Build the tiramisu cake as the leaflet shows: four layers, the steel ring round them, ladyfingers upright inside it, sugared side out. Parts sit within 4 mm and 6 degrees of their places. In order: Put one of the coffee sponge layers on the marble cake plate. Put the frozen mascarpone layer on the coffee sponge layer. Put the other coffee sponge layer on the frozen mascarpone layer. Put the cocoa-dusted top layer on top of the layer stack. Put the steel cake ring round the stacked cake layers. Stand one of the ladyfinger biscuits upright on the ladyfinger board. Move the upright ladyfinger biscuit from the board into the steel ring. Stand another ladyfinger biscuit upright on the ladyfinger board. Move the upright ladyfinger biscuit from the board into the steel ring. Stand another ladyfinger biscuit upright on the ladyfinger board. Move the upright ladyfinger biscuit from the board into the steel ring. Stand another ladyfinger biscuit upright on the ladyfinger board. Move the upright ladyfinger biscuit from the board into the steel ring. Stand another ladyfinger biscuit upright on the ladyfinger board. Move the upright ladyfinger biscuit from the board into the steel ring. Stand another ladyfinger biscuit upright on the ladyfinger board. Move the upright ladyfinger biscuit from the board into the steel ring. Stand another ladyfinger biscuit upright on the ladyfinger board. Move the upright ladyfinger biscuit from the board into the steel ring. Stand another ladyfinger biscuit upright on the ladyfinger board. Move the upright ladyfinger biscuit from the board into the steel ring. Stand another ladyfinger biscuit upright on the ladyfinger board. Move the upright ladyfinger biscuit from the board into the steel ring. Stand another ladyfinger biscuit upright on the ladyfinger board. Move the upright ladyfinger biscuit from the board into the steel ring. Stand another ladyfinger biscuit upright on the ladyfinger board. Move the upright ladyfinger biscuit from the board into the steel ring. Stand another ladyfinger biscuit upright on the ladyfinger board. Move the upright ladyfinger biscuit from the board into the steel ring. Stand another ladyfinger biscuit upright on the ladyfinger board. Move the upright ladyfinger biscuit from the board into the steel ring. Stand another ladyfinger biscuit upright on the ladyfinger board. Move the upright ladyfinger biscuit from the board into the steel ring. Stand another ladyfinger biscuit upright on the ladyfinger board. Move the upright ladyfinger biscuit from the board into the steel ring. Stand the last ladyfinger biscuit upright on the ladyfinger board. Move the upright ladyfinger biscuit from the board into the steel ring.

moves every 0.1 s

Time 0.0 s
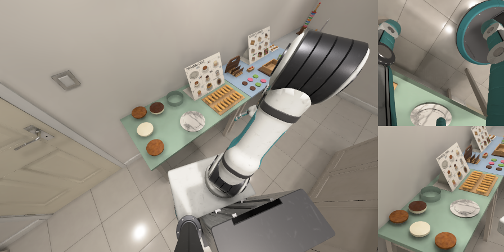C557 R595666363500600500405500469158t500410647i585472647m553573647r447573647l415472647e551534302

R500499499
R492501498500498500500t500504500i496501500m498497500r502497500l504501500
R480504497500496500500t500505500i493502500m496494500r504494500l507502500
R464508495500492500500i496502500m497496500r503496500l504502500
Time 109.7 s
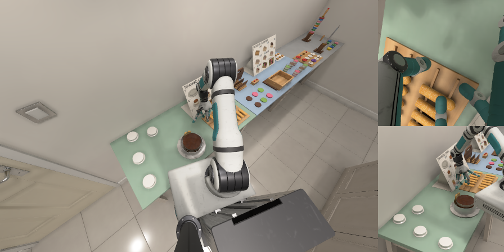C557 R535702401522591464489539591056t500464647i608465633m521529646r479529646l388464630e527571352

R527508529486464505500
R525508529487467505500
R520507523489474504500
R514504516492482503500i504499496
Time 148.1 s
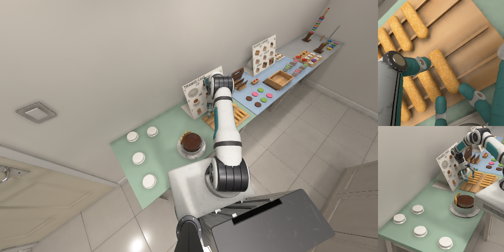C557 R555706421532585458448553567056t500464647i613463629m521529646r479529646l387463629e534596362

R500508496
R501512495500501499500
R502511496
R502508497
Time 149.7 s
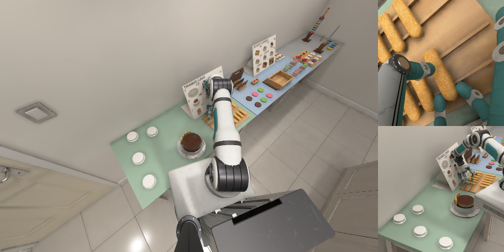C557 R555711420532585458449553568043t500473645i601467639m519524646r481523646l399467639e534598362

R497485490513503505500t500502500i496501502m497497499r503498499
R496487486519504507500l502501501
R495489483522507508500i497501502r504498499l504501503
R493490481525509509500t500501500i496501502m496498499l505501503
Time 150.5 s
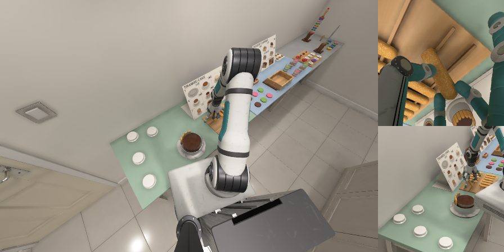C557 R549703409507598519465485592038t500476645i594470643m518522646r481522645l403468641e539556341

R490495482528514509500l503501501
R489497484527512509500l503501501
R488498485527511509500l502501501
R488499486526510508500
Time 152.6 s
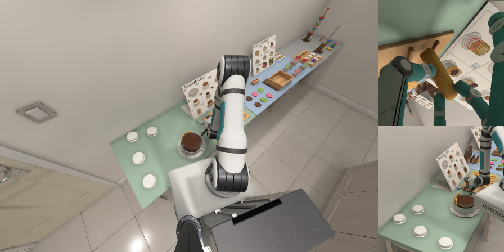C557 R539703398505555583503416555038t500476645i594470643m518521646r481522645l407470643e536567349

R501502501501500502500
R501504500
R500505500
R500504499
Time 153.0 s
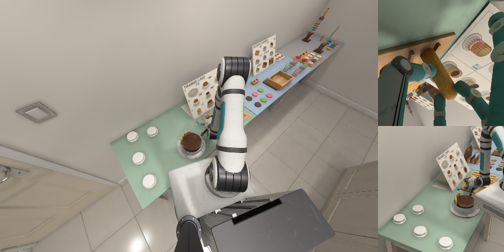C557 R539705399504554584504416554038t500476645i594470643m518521646r481522645l407470643e537569351

R500503499
Rt500498500i505498497m498500499r503500500l495498497
R500501499t500496501i513496492m499502500r501502500l486496491
R500502498t500490502i513496491m502506501r499505501l486496491
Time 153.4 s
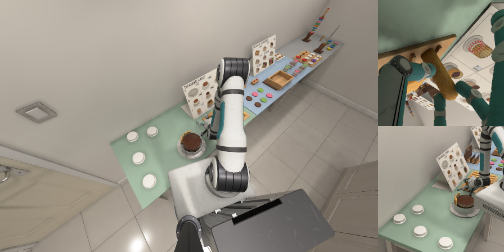C557 R539706399504554584504416554041t500474645i599468640m519523646r481523646l402468640e537570352

R501503497t500494502i512496491m500503501r500503501l488496491
R501503497t500494501i508497493m502505501r499504501l491497493
R500502497t500494500m503506500r496506500
R500502497i504499496m503504500r497505500
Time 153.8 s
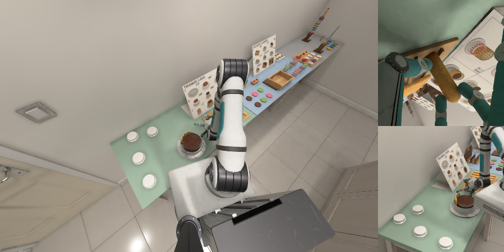C557 R539707398504554584504416554055t500465647i611464631m521529647r479529647l388464630e537572352

Rr498503500
hold
R500500499
hold
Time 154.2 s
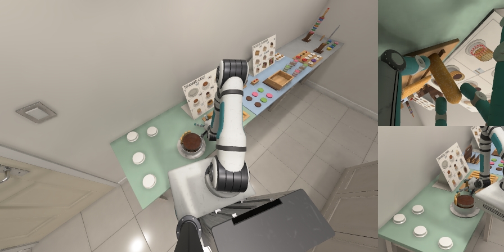C557 R539708397504554584504416554061t500462647i610465632m523531647r477531647l387463629e537572353

Ri502499498
hold
hold
Ri504499496
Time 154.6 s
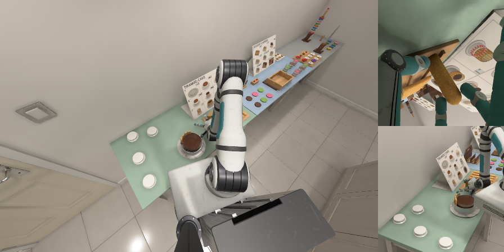C557 R539708397504554584504416554061t500462647i609464632m523531647r477531647l387463629e537573353

Rt500499500
R501496501495500501500t500497500m501502500r498502500
R501493502490500501500
R501491503483500501500
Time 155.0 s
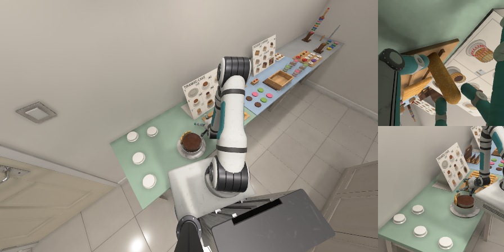C557 R539707398503560580505420560064t500460647i610465632m523532647r476533647l387463629e537567350

R501490504478500501500
R501489505476501501500
R501489506475501501500
R500490507474500501500
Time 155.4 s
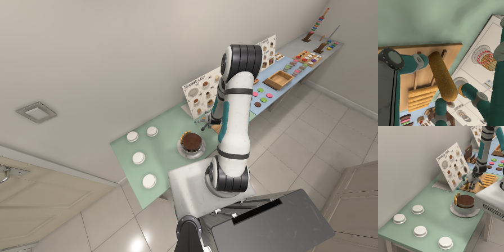C557 R539704400503583555507445583066t500459647i610465632m524533647r476533647l387463629e536553338

R501491507473500501500t500503500i503499497m498497500r502497500
R501492508472500501500t500506500m496494500r505494500
R501492509473501501500t500509500m494492500r506492500
R501494509476501501500t500510500m496495499r504495499
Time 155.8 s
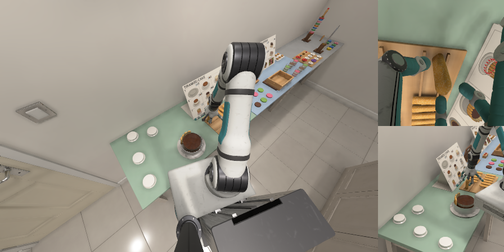C557 R539701402501598518508482598054t500465647i610465632m520528647r479528647l387463629e536552337

R502496507481500501500t500505500m496495499r504495499
R501498503489500501500t500505500m497495500r503495500
Rt500505500m497496500r503496500
Rt500505500m497496500r503496500
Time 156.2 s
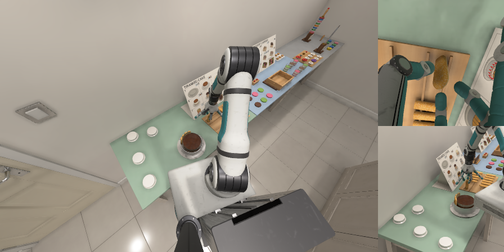C557 R540700403500600500508500600040t500473647i610465632m516522647r483523647l387463629e536556341

Rt500505500m497496500r503496500
Rt500505500m497496500r503496500
Rt500505500m497496500r503496500
Rt500505500m497495500r503496500
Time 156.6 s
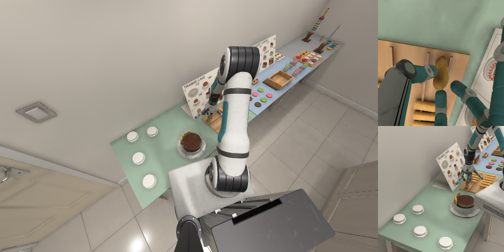C557 R540700403500600500508500600028t500479647i610464632m513518647r487518647l387463629e536556341

Rt500505500m497495500r503496500
Rt500505500m497495500r503496500
Rt500505500m496495500r503495500
Rt500505500m496495500r503495500
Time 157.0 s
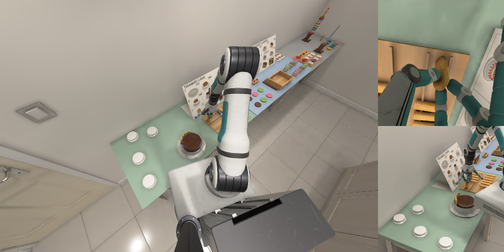C557 R540700404500600500508500600016t500485647i610464632m509512647r490514647l387463629e536556341

Rt500505500m496495500r504495500
Rt500502499m498498499r501498499
Rt500505497i502499498m497496497r503496497l501500501
Rt500508495i499500501m496494495r504494495l504501504
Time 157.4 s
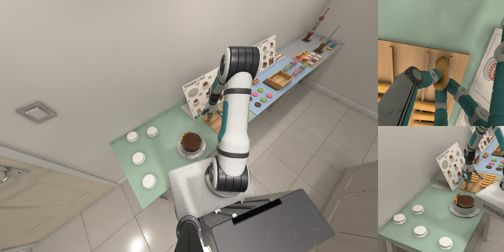C557 R540700404500600500508500600011t500487647i610464632m507511648r492512647l387463629e536556341

Rt500510494i495501504m496493495r505493495l506502505
R499492498500501500500i493502505r504494496l507502506
R495484497500503500500i493502505l506502505
R484475491500508500500i494502505l506502505
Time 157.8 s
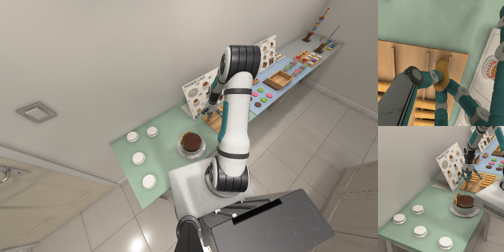C557 R539697403500600500510500599010t500488647i603466637m507510647r492511646l394466635e536554339

R471470484500514501500i494502504r503494496l506502505
R462467478500518501500i494502504l506502504
R458467476500520501500l503501502
R457467476499520501500i496501502m497492496
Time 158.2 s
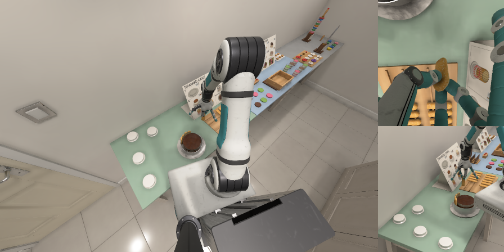C557 R523683395500600501535499594010t500488646i597468641m507510647r492511646l403468642e529544327

R458468474499521501500
R461468471499521501500i496501502r502493497
R465468468499521501500i496501502
R468467465499522501500
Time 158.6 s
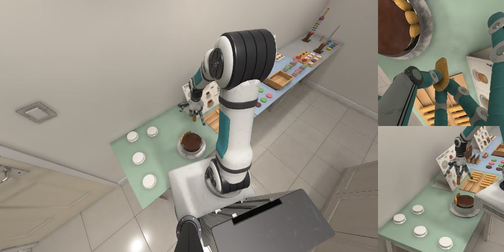C557 R506670383499600500562500578010t500488647i593470644m507510647r492511646l403469642e524536312

R471467461499522501500
R475468458499522501500i498501501
R478469456499522501500
R480475454498521501500
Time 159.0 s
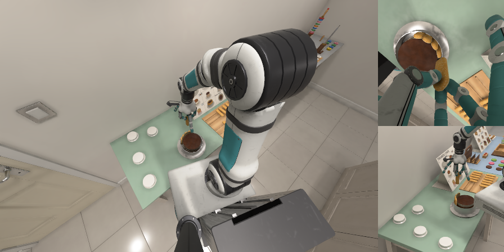C557 R494656366498600501585501553010t500487647i590470645m507510647r492511646l403469642e527530292

R482485452498521501500
R484507457498518501500
R487531465499514501500
R491549477499509500500
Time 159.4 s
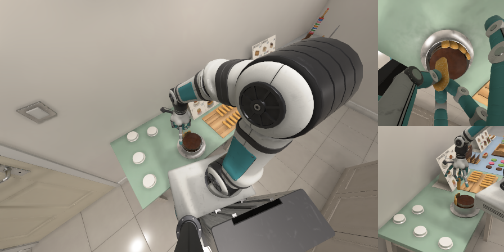C557 R487656349498600500595502531010t500487647i590471645m507510647r492511646l403469642e529528284

R495555488499505500500
R499548495
R501536497500501501500
R502519498m498492496r502494497
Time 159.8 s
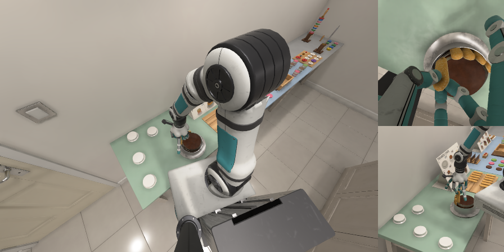C557 R485679344498600499597502524010t500487647i590471645m507510647r492511646l403469642e519532297

R502506499
hold
R501499500
hold
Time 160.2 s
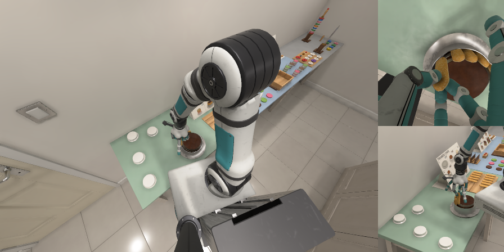C557 R485681344498600499597502524010t500487647i590471645m507510647r492511646l403469642e518532299

hold
R502501501501502500500
R504504503501504500500
R505507503
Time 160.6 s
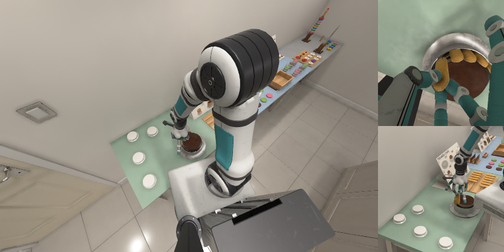C557 R486682345498600500598502521010t500487647i590471645m507510647r492511646l403469642e517533300

R504510502
R502512500
R502514500
R502515500500500502500
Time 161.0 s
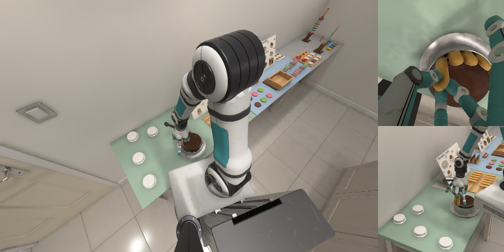C557 R486687345498600500598502520010t500487647i590471645m507510647r492511646l403469642e514535305

R502516501500500503500m499491496r501493497
R502516500
R501516500
R500513500
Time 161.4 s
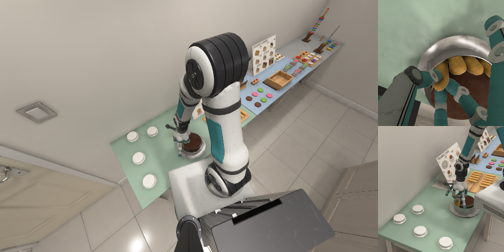C557 R486694345496600500598504520010t500487647i590471645m508509647r492511646l403469642e511538311

R501509500500500499500
R501506499
R501504500500500499500t500507496m499494497r500495498l498499499
R501502500t500503499m500498499r500498499l499500500
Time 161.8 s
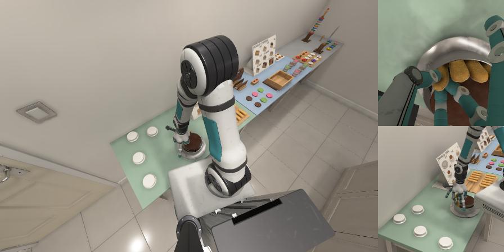C557 R486698345497600500598503520010t500487647i590471645m508509647r492511646l403469642e509540314

Rt500499500m501500500r500501500
Rm501501500l501500501
Rt500499499r499501500
Rm501501500
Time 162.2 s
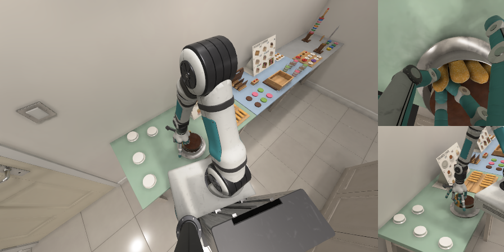C557 R486698346497600500598503520013t500485647i590471645m508511647r492512646l404469642e508541315

Rt500497500i501500499m502503500r497503500l498500499
Rt500494500i509497495m504506500r496505500l494498496
Ri513496492l489497492
Rt500497500i513496492r498502500l491497493
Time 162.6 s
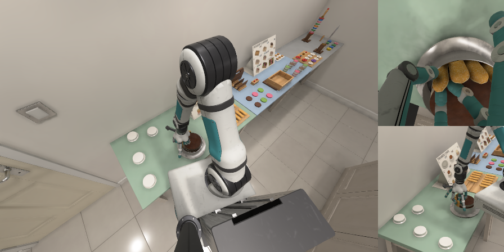C557 R486698346497600500598503520021t500481647i594469643m511514647r489515646l400468640e508541315

Ri513496491l495498496
Ri510497492l495498496
Ri507498494l494498495
Ri503499497l496499496
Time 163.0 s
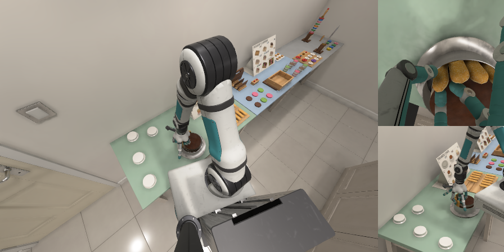C557 R486698346497600500598503520026t500479647i609465633m512517647r488516646l391464633e508541315

Rl496499496
hold
Ri504499496
R502499499
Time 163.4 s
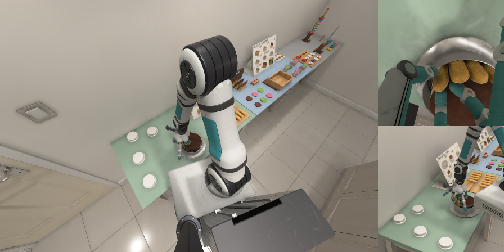C557 R486698346497600500598503520026t500479647i610465632m512517647r488516646l387463629e508541315

hold
Ri502499498
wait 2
R501487500t500497500i504499496m502503500r498503500
R502476500t500493500m504506500r496506500
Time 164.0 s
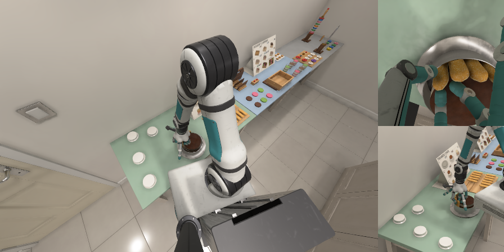C557 R487696345497600500598503520027t500478647i610464632m513517647r487517646l387463629e510539313

R506472503499497500500t500490500m506508500r494509501
R511476509498492499500t500489500m506509500r494510501
R520487521496483497500t500492500i502499497m505508500r495508500
R528497530495474495500t500495500
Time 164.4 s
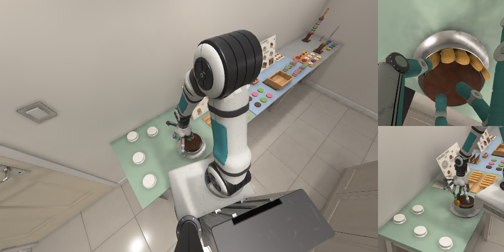C557 R491687351499600497594502533051t500466647i610465632m519526647r481527647l387463629e516536309

R533504534493470495500
R534507535492469496500i502499498m501501500r499501500
R535509534491470496500i502499498
R536509532491470497500
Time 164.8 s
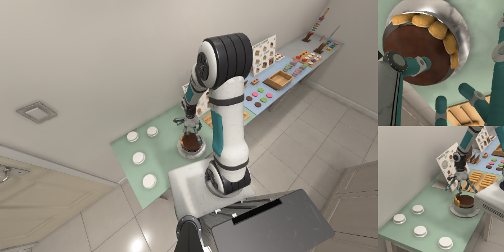C557 R506690365509599486570504571056t500464647i608465634m521529647r479529646l387463629e518542321

R538508530491470498500
R540508528490470498500
R542508526489471498500
R543507524488472499500
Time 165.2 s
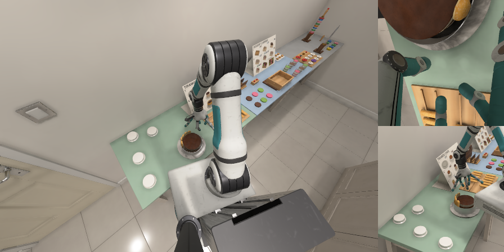C557 R523693377519595477533516593056t500464647i608465634m521529647r479529646l387463629e522550334

R544506523487473500500
R545507522486474501500
R546507520485475501500
R547507518485475501500
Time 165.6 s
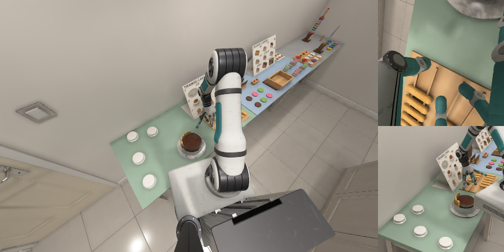C557 R542696386528590466495537593056t500464647i608465634m521529647r479529646l387463629e529560344

R547507518484476502500
R547508518484477503500
R546511518483478503500
R543514517484480503500
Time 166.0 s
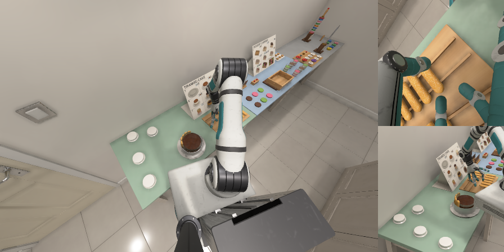C557 R563699394537582456463557573056t500464647i608465634m521529647r479529646l387463629e537573353

R532516513488485503500
R520515508492491502500
R509509503496495500500
hold
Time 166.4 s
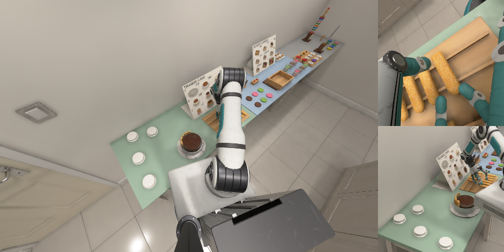C557 R573705397541577451450564559056t500464647i608465634m521529647r479529646l387463629e540584358

Ri505499495
Ri503499498
hold
Ri504499496
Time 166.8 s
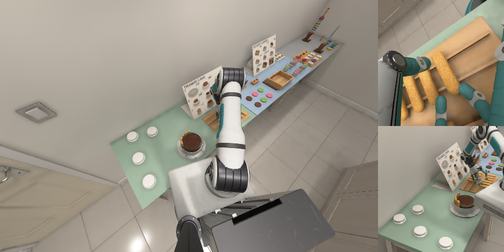C557 R573705398542576451450565558056t500464647i610464632m521529647r479529646l387463629e540584358

hold
R499499499
hold
hold
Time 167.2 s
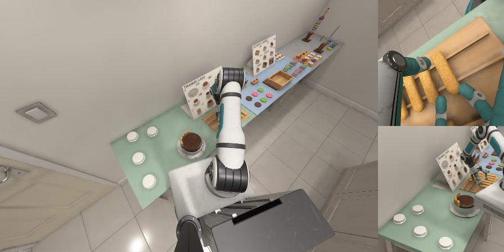C557 R573705398542576451450564558056t500464647i613464629m521529647r479529646l387463629e540584358

hold
R502505497500501501500
R503511496
R503512495
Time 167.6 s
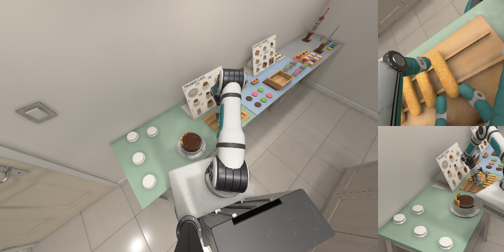C557 R574709397541577451450564558056t500464647i613464629m521529647r479529646l387463629e541585358

R503510496
R502507497
R501504498t500502500m499498500r501499500
R500502499t500502499
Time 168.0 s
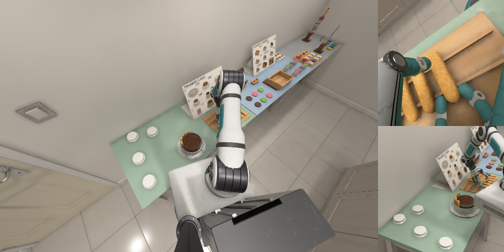C557 R574711396541577451450564558054t500465647i613464629m521528647r479529646l387463629e542587359

R499501499t500505498i496501503m497496499r502497499l504501504
R499501500t500506498i494502505m497496499r503496499l506502505
R500501500t500503499i494502505m498498499r502497499l506502505
R500501500t500502500i495502504m498498499r502498499l506502505
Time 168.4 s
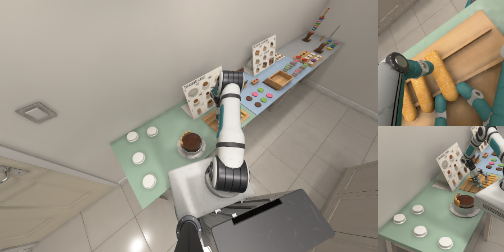C557 R574712396541577451450564558046t500470645i607465634m519525646r481526646l393465634e541588359

Rt500502500i494502504m497498499r502498499l506502505
R500499500i494502504l506502505
R500498500t500502500i495501504r502498500l506502504
R499491499501501500500i496501503m497499500r503498500
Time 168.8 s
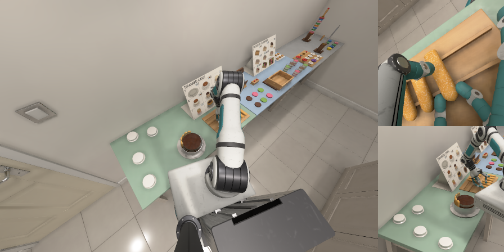C557 R574712396541577451450564559043t500472645i601467638m519523645r481524646l400468640e541588359

R497485498504502501500t500501500i496501503m497499500l503501502
R492483497512504504500t500502500i494502504m497498500r503498499l504501502
R486484495521507508500i494502503r503498499l504501502
R482485494527510511500
